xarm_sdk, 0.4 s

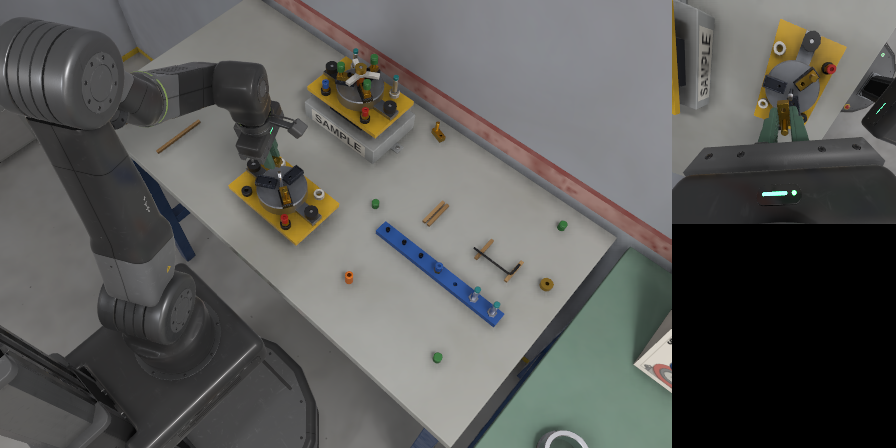R 415 100 160, 12 -1 -99, -90 -43 -10, 15. Base. Camera 34 -464 1068, 35 35 -87, 69 -72 -1
arm.set_servo_cartesian([415.5, 100.3, 160.2, -174.0, -3.6, -64.7])
arm.set_gripper_position(119)
base.move(0.0, 0.0, 0.0)

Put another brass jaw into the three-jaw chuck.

arm.set_servo_cartesian([397.3, 113.5, 116.6, -174.2, -3.3, -60.2])
arm.set_gripper_position(3)
